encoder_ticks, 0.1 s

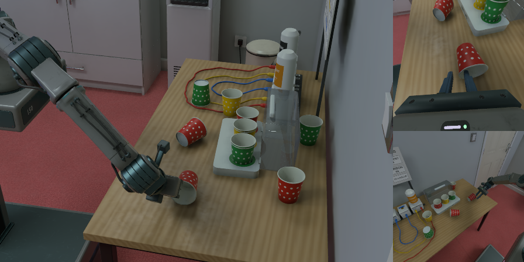R joints 47 78 26 57 14 68 55, 630 -234 44, 13 67 -73, 99 -16 3, 26. Torso joints 549. Base. Camera 857 -1207 856, -13 84 -53, 99 17 2
2588,2931,2347,2697,2205,2822,2669,26,549,0,0,2048

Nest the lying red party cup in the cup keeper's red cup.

2586,2932,2347,2702,2206,2815,2669,26,549,0,0,2048
